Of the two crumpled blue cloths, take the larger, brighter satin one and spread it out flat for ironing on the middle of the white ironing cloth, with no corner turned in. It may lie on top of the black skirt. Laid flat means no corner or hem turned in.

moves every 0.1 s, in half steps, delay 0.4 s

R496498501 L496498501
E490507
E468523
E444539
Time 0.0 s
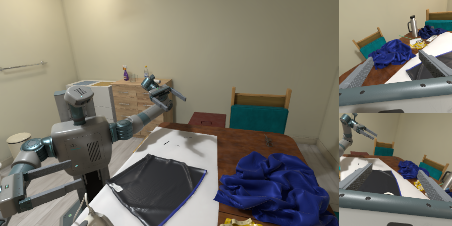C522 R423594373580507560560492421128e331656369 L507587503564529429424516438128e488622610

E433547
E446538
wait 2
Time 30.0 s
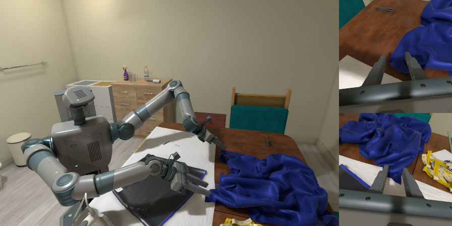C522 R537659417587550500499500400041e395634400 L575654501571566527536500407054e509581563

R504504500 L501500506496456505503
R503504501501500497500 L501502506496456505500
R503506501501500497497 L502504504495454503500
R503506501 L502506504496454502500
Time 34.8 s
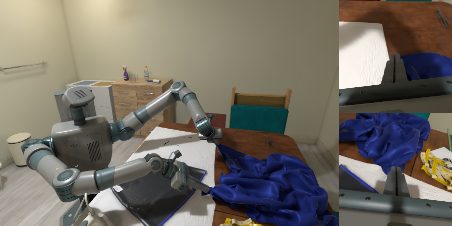C522 R536657416584554498497500400002e396630401 L568653507542571557589478461002e513578545

R498478501e504484503 L498480501e502482495
R498470501e504474503 L498470501e503472494
R496462502e504468503 L496462502e504466495
R496456502e504460503 L498454501e503460496
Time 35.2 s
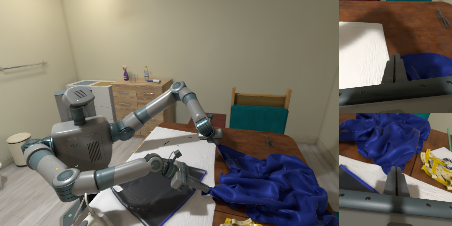C522 R536657416584554498497500400002e396630401 L568653507542571557590478461002e512578545

R496446502e504454503 L497446499e502454495
R497438499e505446504 L497438499e500448496
R497430499e505440504 L496430500e498442496
R496432502e505442504 L496432502e501442497
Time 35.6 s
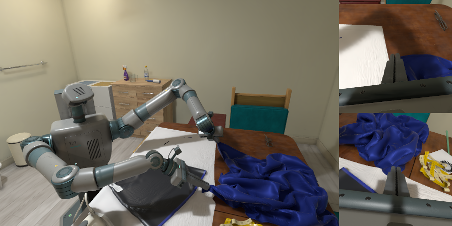C522 R536651416584554498497500400002e396625401 L568647507542571557590478461002e513572545

R496434502e505442504 L496434502e501442497
R496440502e505446504 L498440501e503446496
R498442501e505448504 L498442501e502448495
R498446501e505450504 L498446501e503450494
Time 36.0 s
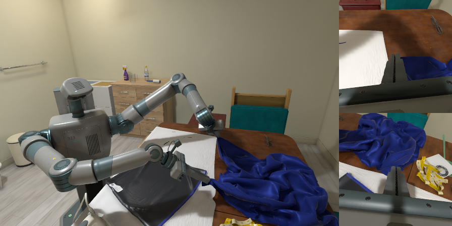C522 R536642416584554498497500400002e396615401 L568637507542571557589478461002e512563545

R496444502e505450504 L496444502e502448495
R496446502e504450503 L496446502e504448495
R496440500e504446503 L496440502e503446496
R496440500e504446503 L498440501e503446496
